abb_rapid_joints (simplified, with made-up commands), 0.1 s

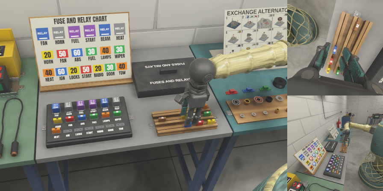R joints 98 56 87 129 95 89 9, 563 -182 885, 0 1 -100, 90 -43 0, 40. Torso joints 526. Base. Camera 109 450 1747, 53 -46 -71, -60 -79 6
MoveAbsJ [98.0,55.8,86.5,129.2,95.3,89.3,8.8], v10, fine, tool0;
g_MoveTo 39.7;
Set_torso [525.8];
Set_base [0.0,0.0,0.0];

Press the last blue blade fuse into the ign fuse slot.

MoveAbsJ [97.3,56.7,86.5,129.8,94.8,89.5,8.5], v150, fine, tool0;
Set_torso [523.6];
Set_base [-0.1,0.0,0.0];
